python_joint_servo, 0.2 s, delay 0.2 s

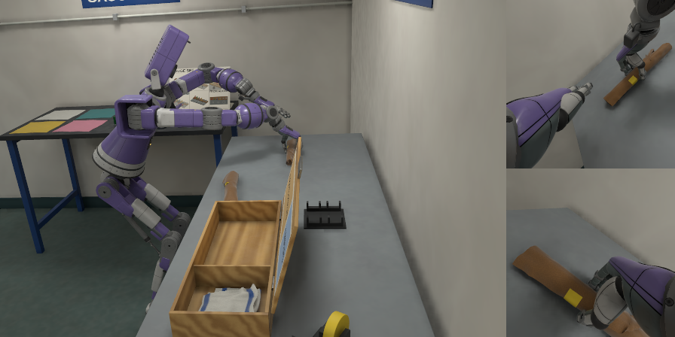R joints 117 2 -96 44 -111 53 -134, 726 24 876, -1 5 -100, 100 9 0, 30, tips 17 19 125, 22 64 126, 4 63 126, -13 61 123. L joints 145 56 -118 105 67 -48 49, 605 230 964, 11 3 -99, -98 19 -11, 29, tips 56 -104 74, 27 -143 96, 5 -154 102, -18 -145 98. Torso joints 366. Base. Camera 794 -2087 1628, -12 92 -37, 99 10 -6
right.servo_j([2.050, 0.041, -1.684, 0.761, -1.944, 0.924, -2.335])
right.gripper.move(0.030)
right.move_thumb(0.017, 0.019, 0.125)
right.move_index(0.022, 0.064, 0.126)
right.move_middle(0.004, 0.063, 0.126)
right.move_ring(-0.013, 0.061, 0.123)
left.servo_j([2.534, 0.982, -2.060, 1.840, 1.163, -0.841, 0.860])
left.gripper.move(0.029)
left.move_thumb(0.056, -0.104, 0.074)
left.move_index(0.027, -0.143, 0.096)
left.move_middle(0.005, -0.154, 0.102)
left.move_ring(-0.018, -0.145, 0.098)
torso.move(0.366)
base.move(0.000, 0.000, 0.000)

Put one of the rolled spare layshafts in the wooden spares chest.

right.servo_j([2.090, 0.062, -1.673, 0.807, -1.933, 0.963, -2.324])
right.gripper.move(0.015)
right.move_thumb(0.018, 0.056, 0.113)
right.move_index(0.020, 0.042, 0.118)
right.move_middle(0.004, 0.050, 0.121)
right.move_ring(-0.012, 0.055, 0.120)
left.servo_j([2.535, 0.986, -2.061, 1.847, 1.158, -0.843, 0.866])
left.move_middle(0.005, -0.153, 0.101)
left.move_ring(-0.017, -0.145, 0.098)
